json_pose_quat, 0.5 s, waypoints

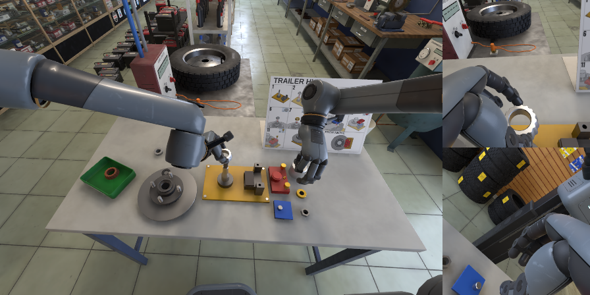R 414 -248 1031, -18 23 -96, -98 8 20, 32, tips 17 23 124, 26 71 125, 6 70 125, -13 40 67. L 498 -22 1025, 7 -50 -86, -97 -24 6, 23, tips 16 -22 123, 26 -77 125, 6 -45 63, -14 -43 56. Head -2 49. Camera 129 -3 1480, 66 -2 -75, -4 -100 0
{"right": {"position": [0.414, -0.248, 1.031], "rotation": [0.012, -0.661, 0.736, 0.147], "gripper": 0.032, "thumb": [0.017, 0.023, 0.124], "index": [0.026, 0.071, 0.125], "middle": [0.006, 0.070, 0.125], "ring": [-0.013, 0.040, 0.067]}, "left": {"position": [0.498, -0.022, 1.025], "rotation": [0.184, 0.765, -0.589, 0.185], "gripper": 0.023, "thumb": [0.016, -0.022, 0.123], "index": [0.026, -0.077, 0.125], "middle": [0.006, -0.045, 0.063], "ring": [-0.014, -0.043, 0.056]}, "head": [-0.037, 0.851]}

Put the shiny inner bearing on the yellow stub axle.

{"right": {"thumb": [0.017, 0.022, 0.124], "index": [0.026, 0.072, 0.125], "ring": [-0.013, 0.040, 0.066]}, "left": {"position": [0.486, -0.027, 0.991], "gripper": 0.007, "thumb": [0.020, -0.042, 0.118], "index": [0.024, -0.058, 0.121], "ring": [-0.013, -0.043, 0.056]}}
